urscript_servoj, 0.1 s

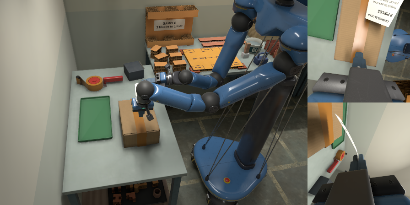R joints -28 13 110 -47 -60 -78, 651 -72 229, 95 -21 -21, 28 40 87, 4. L joints -2 54 63 22 -112 -78, 701 121 191, 3 -35 -94, -100 -2 -2, 0. Torso joints 635. Base. Camera 838 1000 1048, -17 -73 -66, -98 20 3
servoj([-0.4895, 0.2339, 1.9158, -0.8290, -1.0420, -1.3586]) # right
rq_move(243) # right
servoj([-0.0288, 0.9367, 1.0921, 0.3837, -1.9621, -1.3657]) # left
rq_move(255) # left
set_torso([0.635])
set_base([0.000, 0.000, 0.0000])

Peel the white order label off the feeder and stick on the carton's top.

servoj([-0.5092, 0.3100, 1.8445, -0.6762, -1.0257, -1.5052]) # right
rq_move(254) # left
set_base([0.000, 0.000, 0.0002])
